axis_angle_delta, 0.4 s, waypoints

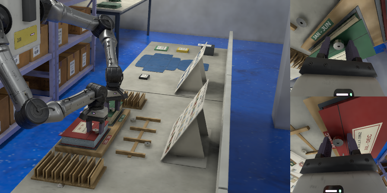R 401 1 85, 0 0 -100, -100 7 0, 45. L 401 273 87, -1 0 -100, -77 -64 0, 45. Base. Camera 918 -1672 862, -17 93 -33, 98 20 6

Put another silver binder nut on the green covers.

right position: 0.1 0.0 2.7; rotation: 0.00 -0.01 1.00 7.9
left position: 0.0 0.0 2.7; rotation: 0.00 -0.02 1.00 8.1
base: 0.0 0.0 0.0
